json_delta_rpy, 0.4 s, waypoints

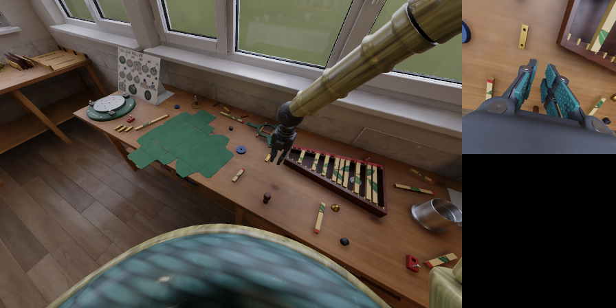R 634 -59 823, 0 -1 -100, -32 -95 1, 19. Base. Head 15 49. Camera 126 20 1393, 63 17 -76, 26 -97 0

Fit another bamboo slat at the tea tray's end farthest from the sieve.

{"arm": {"position": {"x": -50.5, "y": 130.9, "z": -12.1}, "rotation": {"roll": 0.4, "pitch": 0.1, "yaw": -2.5}}, "base": {"forward": 0.1, "left": 0.0, "turn_left": 0.0}}
